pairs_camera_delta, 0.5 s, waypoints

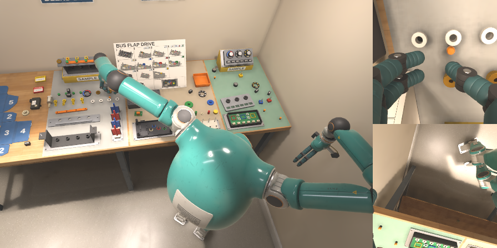R 560 139 1130, -8 55 83, -83 42 -36, 126, tips 0 -75 146, 12 74 147, -12 74 147. L -446 -198 1472, 0 59 81, -100 5 -4, 22, tips 0 20 146, 12 -19 147, -12 -19 147. Base. Camera 1217, 8 -55 -83

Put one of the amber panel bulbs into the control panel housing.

R: position x=+0 y=-1 z=+0 rotation rx=+0.3 ry=+0.0 rz=+0.4 | L: position x=-22 y=+7 z=+6 rotation rx=+0.1 ry=-0.5 rz=+0.4 thumb thumb_x=+0 thumb_y=+0 thumb_z=+0 index index_x=+0 index_y=+0 index_z=+0 middle middle_x=+0 middle_y=+0 middle_z=+0 | base forward=+0 left=+0 turn_left=+0.0
